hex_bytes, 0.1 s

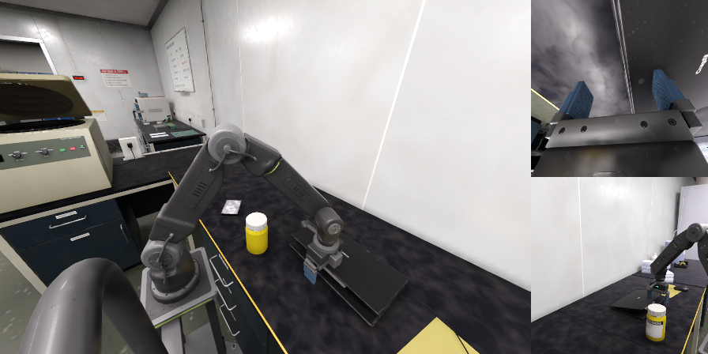R 176 496 370, 5 100 2, 83 -5 55, 94. Camera 567, 0 44 90, 100 0 0

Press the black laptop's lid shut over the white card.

8017E4869800800800011
